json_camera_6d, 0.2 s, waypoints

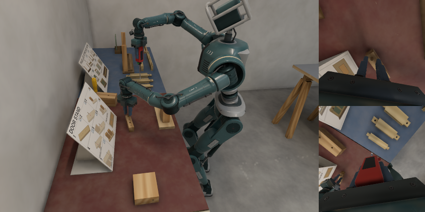R -136 -345 1384, -4 81 59, 57 -47 68, 42. L -192 43 1240, -4 82 58, 89 29 -36, 23. Base. Camera 822, 3 -82 -58
{"right": {"position": [-0.136, -0.345, 1.384], "rotation": [-0.819, -0.360, 0.446, 0.572, -0.465, 0.675], "gripper": 0.042}, "left": {"position": [-0.192, 0.043, 1.240], "rotation": [0.463, -0.497, 0.734, 0.886, 0.294, -0.360], "gripper": 0.023}, "base": [0.000, 0.000, 0.000]}

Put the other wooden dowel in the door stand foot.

{"right": {"position": [-0.135, -0.345, 1.383], "rotation": [-0.819, -0.361, 0.445, 0.572, -0.465, 0.675], "gripper": 0.032}, "left": {"position": [-0.193, 0.051, 1.246], "rotation": [0.463, -0.496, 0.735, 0.885, 0.294, -0.359], "gripper": 0.023}, "base": [0.000, 0.000, 0.000]}
